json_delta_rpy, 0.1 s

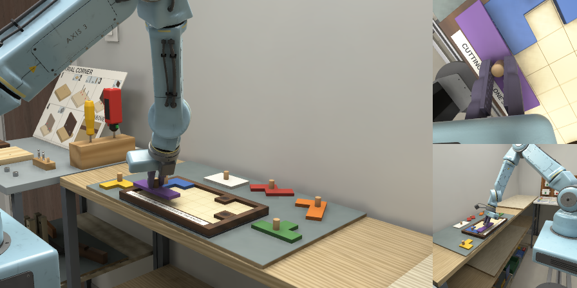R 524 98 65, 17 47 -87, 94 -34 1, 13. Base. Camera -116 -781 413, 66 71 -23, 73 -68 1

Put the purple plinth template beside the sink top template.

{"arm": {"position": {"x": -0.3, "y": -0.2, "z": -1.3}, "rotation": {"roll": 0.0, "pitch": 0.0, "yaw": 0.4}, "grip": 0.14}}
